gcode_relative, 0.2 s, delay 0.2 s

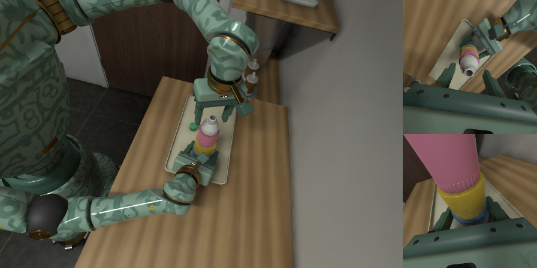R 605 167 38, 6 93 -36, 100 -6 1, 72. L 600 166 205, 0 0 -100, -83 -56 0, 63. Base. Camera 637 -190 643, -8 56 -82, 93 34 14

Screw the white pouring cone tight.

T1 G91 G1 X0.0 Y0.0 Z0.0 A0.0 B0.0 C0.0 S62.9
T2 G91 G1 X-0.7 Y-0.6 Z-3.0 A0.0 B0.1 C25.5 S63.4
